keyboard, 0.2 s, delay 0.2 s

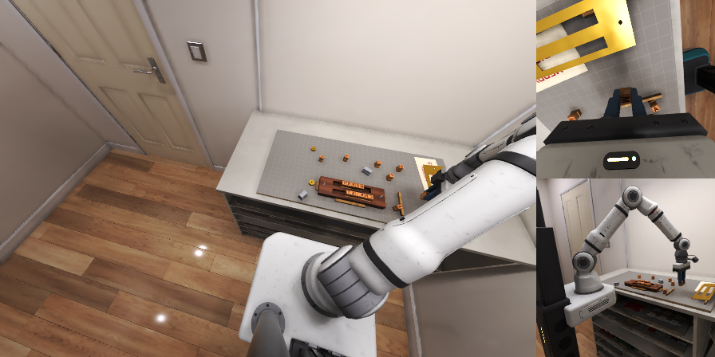R 634 633 325, 0 100 0, -47 0 -88, 18. Base. Camera 1574, 0 84 54, 100 0 0

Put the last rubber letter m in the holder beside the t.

> a36 w4 q22 x18
